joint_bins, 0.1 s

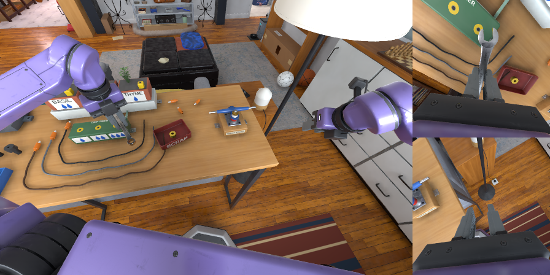R joints 149 72 46 129 63 83 30, 501 -244 143, 50 2 -86, 2 -100 -1, 28. L joints 143 80 55 120 61 125 42, 420 369 125, 1 -1 -100, 74 -68 1, 14. Torso joints 735. Base. Head 10 54. Camera 142 44 514, 57 8 -82, 17 -99 2

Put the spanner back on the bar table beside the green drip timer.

128 127 128 128 128 128 128 76 131 142 129 127 104 149 132 0 128 128 128 128 128 128
